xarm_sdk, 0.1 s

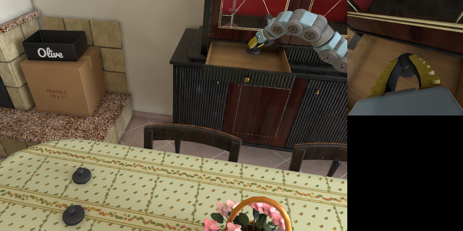R 601 -519 285, 22 -67 -71, -95 -31 0, 19. Base. Camera 1065 753 810, -3 -79 -61, -100 4 1
arm.set_servo_cartesian([600.6, -519.0, 285.4, -179.9, -44.7, -72.0])
arm.set_gripper_position(173)
base.move(0.0, 0.0, 0.0)

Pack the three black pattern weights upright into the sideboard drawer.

arm.set_servo_cartesian([597.8, -514.9, 269.4, -179.9, -44.8, -72.0])
arm.set_gripper_position(40)
